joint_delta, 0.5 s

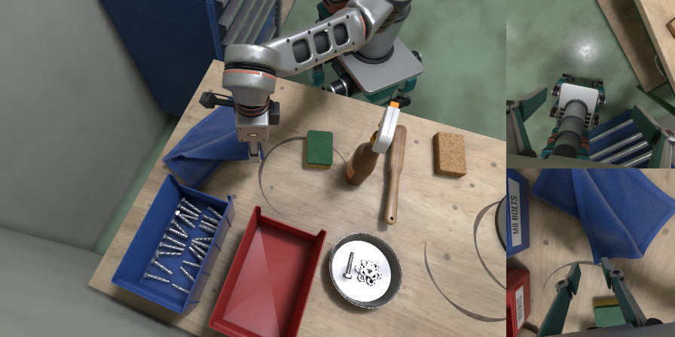R joints 87 21 77 59 58 125 -8, 479 -765 79, 0 0 -100, -91 41 0, 40. L joints 116 6 -85 92 -105 118 -131, 417 -39 251, 0 0 -100, 0 -100 0, 144. Torso joints 293. Camera 782 -880 709, -37 13 -92, 40 91 -3

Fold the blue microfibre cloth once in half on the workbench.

R451467538575546455432488 L500499500499500500500500
